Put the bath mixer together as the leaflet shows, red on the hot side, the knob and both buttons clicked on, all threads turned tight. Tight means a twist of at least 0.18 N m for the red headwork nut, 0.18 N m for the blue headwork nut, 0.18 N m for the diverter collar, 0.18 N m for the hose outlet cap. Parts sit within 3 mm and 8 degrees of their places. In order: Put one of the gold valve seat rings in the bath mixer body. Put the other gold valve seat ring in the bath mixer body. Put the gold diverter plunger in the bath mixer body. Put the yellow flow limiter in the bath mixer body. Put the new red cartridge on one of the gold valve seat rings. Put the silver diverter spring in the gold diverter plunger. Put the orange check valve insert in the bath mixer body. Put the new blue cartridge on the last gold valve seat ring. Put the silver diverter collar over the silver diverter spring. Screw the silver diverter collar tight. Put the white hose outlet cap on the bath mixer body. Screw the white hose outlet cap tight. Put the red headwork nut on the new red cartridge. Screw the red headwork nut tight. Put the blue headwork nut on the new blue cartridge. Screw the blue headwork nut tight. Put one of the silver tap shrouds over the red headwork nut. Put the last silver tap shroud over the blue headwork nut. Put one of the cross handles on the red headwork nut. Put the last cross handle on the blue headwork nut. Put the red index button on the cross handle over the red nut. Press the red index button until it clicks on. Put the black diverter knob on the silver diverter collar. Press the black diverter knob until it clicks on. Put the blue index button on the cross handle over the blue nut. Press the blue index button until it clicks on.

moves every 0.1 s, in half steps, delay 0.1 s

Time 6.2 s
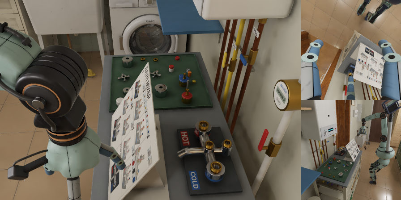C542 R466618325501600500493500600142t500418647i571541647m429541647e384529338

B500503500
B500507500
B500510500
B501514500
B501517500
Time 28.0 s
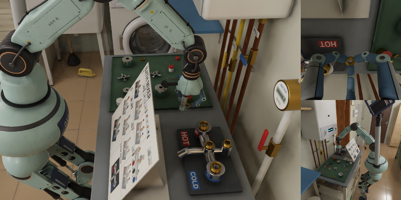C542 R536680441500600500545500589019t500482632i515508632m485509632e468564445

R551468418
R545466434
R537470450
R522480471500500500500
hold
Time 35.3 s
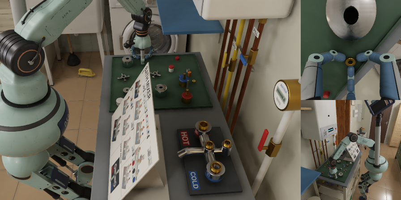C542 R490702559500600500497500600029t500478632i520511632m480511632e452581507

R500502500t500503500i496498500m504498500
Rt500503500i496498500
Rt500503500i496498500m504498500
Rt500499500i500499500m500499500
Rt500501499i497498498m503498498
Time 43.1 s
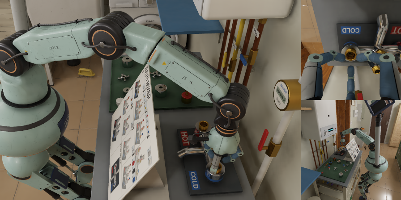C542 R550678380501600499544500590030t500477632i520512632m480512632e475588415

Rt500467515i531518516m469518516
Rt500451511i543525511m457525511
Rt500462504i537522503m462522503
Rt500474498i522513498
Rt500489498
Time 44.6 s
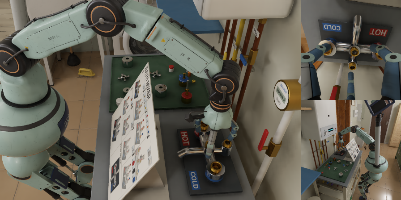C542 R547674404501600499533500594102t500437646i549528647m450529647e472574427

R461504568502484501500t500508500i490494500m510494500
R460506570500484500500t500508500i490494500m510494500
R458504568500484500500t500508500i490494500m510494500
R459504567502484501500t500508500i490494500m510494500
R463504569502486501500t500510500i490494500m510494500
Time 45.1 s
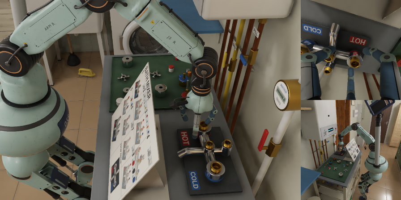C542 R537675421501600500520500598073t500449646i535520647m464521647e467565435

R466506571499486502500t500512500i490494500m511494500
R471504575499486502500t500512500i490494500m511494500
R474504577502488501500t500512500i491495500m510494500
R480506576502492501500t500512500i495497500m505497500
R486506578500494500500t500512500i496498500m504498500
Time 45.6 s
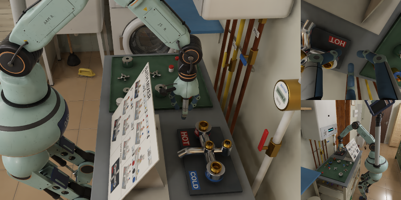C542 R529677441501600500508500600038t500467647i521512647m479512647e463559444

R493504578t500501500i497499499m503498499
R496504580t500503499i492495497m508495497
R502506579i498499499m502499499
R509506579t500508498i494496497m506497497
R515506578t500511497i490494495m510494495
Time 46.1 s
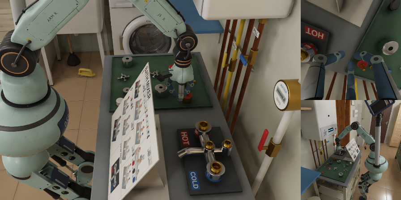C542 R528678462501600499506501600024t500475646i515509645m485509645e463559454

R519506576t500500501i503502502m497502502
R523506576t500500501i500500501m499500501
R526506576t500497503i508505504m491505504
R530506574t500499501
R532508570
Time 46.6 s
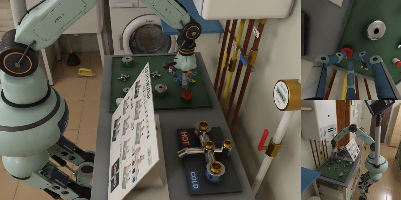C542 R535680485500600499506501600023t500479647i516509646m483510646e467567466

R530508562
R525508549
R514506529
hold
R500500500
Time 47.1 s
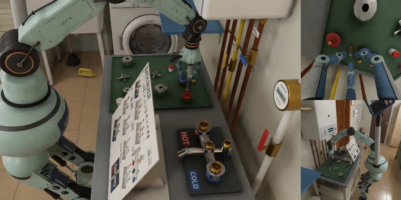C542 R540681496500600499506501600026t500479647i518511647m482511647e470574471

hold
R500502500t500505500i496497500m505497500
R501518498
R499536497t500505500i495497500m505497500
R499536497502500501500t500505500i495497500m505497500
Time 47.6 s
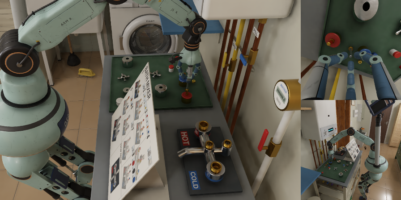C542 R540684496500600500506500600018t500483647i515508647m485508647e471575471

R500526500t500505500i495497500m505497500
R500516500t500505500i495497500m505497500
Rt500505500i495497499m506497499
R500502500t500505500i495497499m506497499
Rt500502499i496498498m504498498
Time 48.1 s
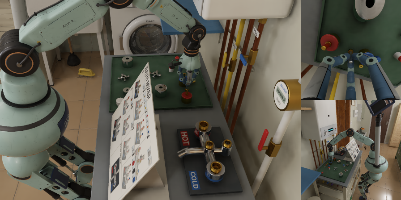C542 R540689496500600500506500600005t500489647i509505647m491505648e473578471

Rt500505497i492496495m508495495
Rt500506496i490495494m509494494
R498498499
R497480498i492495495
R488462492m509496495
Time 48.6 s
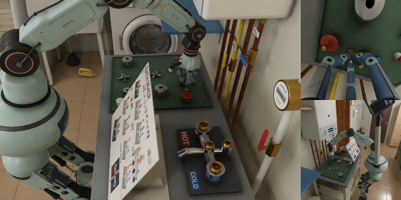C542 R540688495500600500506500600003t500490646i508505647m492504647e473578471

R466454475
R447456454
R445466431
R453478412
R472488403
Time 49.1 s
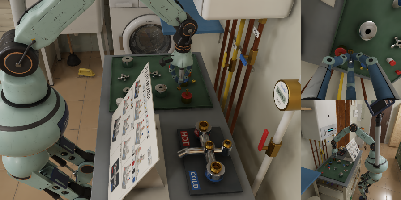C542 R529678483501600501506499600003t500490646i508504647m492505647e465563465

R486490396
R500492396499504502500
R509492397499510502500
R514494405499522502500
R519494411498532499500
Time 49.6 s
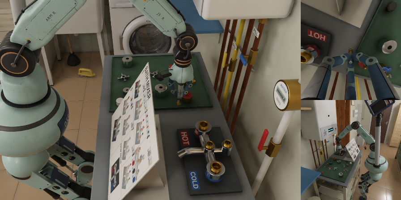C542 R528676456500600501511499599003t500490646i508504647m492505647e462557452

R523492416498536499500
R525488420500536500500
R530480417500530500500i492496496m508495495
R533474409498524499500
R537474407497514501500
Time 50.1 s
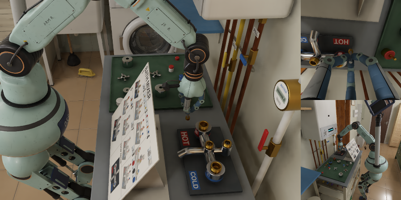C542 R535672432500600501541499591003t500490646i509504647m492505647e464560442

R543474406
R543476408500500500500
R541476414
R536480430
R529486450
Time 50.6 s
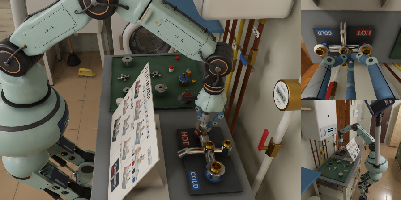C542 R546664406500600501545499590003t500490646i509504647m492505647e469569429

R518492474
hold
hold
hold
R500514500
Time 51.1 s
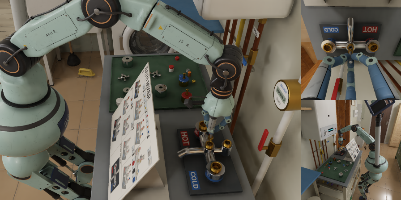C542 R548663403500600500544500590003t500490646i509504647m492505647e470572427

R500528500498500499500
R502536501
R502538501
R500534500
R498526499
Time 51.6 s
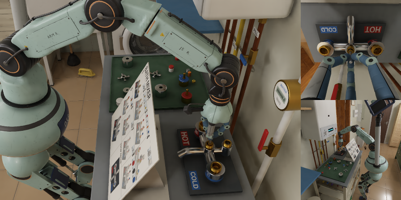C542 R549672403500600500544500590003t500490646i509504647m492505647e472575427

R500514500
hold
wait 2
Rt500503499i496498498m504497498
Rt500501500i499500500m501500500
Rt500498500i502501500m498501500
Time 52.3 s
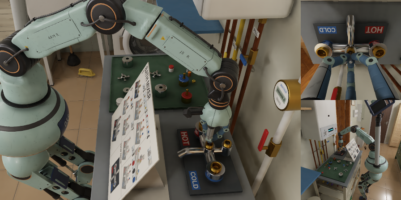C542 R549674403501600500544500590004t500490647i509505647m492505647e473576426

Rt500496500i504502500m497502500
Rt500489499i509505499m490506499
Ri509506499
Rt500494500i507504500
hold
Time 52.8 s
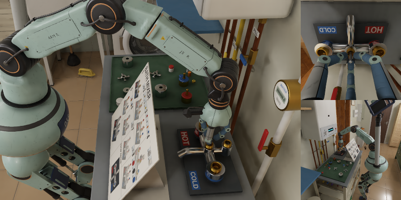C542 R549674403501600500544500590024t500479646i517510646m483510646e473576426

R499486502
R497458501
R485450512
R465468530
R452498552
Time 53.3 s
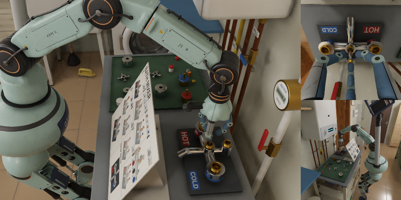C542 R546667405501600500545500590028t500478647i519511647m481511647e469568429

R449522572
R460538587
R481542596
R500546599
R514548594
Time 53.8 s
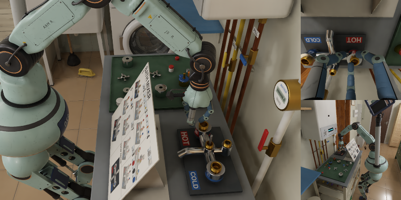C542 R537673424501600499544500590028t500478647i519511647m481511647e466563437

R523552593
R532550592
R537546595
R537538598
R537528598500496500500
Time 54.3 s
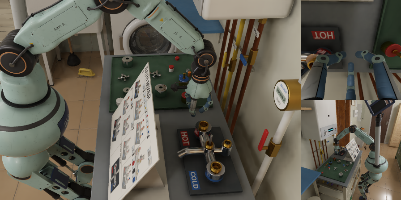C542 R544686450500600499545501590028t500478647i519511647m481511647e474573449

R536520600500490500500
R533514605501484498500
R527506606501482498500
R521498608501480498500
R512494607501480498500
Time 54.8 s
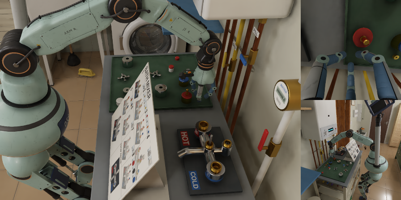C542 R553691478500600499535501594028t500478647i519511647m481511647e479586463

R499492608502480501500
R488492606502480501500
R483494592501484498500
R481494574501490498500
R486496546500496500500
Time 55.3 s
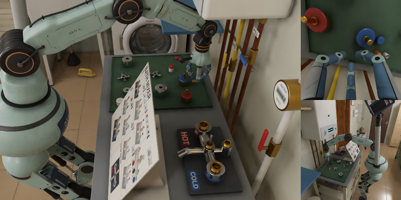C542 R552689508501600500517500599028t500478647i519511647m481511647e477593479

R494498520
hold
hold
R499522497
R499542497502500501500
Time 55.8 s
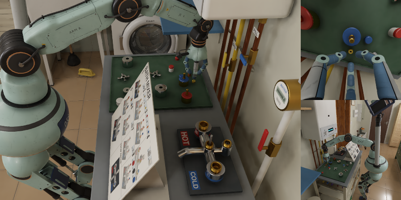C542 R550689512500600500516500599028t500478647i519511647m481511647e477595480

R498544499
R500532500
R500518500
hold
hold
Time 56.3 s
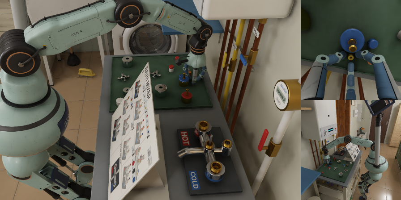C542 R550698512500600500516500599028t500478647i519511647m481511647e478599480

hold
Rt500505500i496498500m504498500
hold
Rt500505500i495498500m504497500
Rt500505500i495498500m504497500
Rt500505500i495498500m504497500
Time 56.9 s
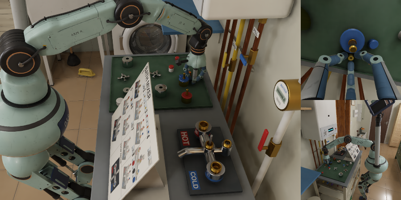C542 R550698512500600500516500599018t500484647i515509647m484509647e478599480

Rt500505500i495497500m505498500
Rt500505500i495497500m505498500
Rt500503499i496497498m504498498
Rt500508495i490494493m511494493
Rt500513492i483490488m517490488
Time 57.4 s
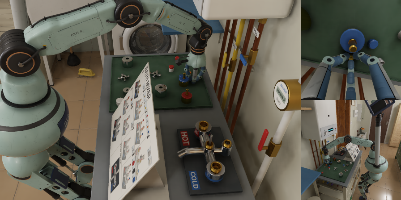C542 R550697512500600500516500599011t500488648i512507648m487507648e478599480

Rt500511494i486492491m514491491
Rt500505498i492496496m508495496
Rt500506497i491495495m509495495
Ri490494494m510494494
Rt500507496i489494493m511494493
R500502500t500508495i488493492m512493492
R500498500
R499488497t500510494i487492491m513492491
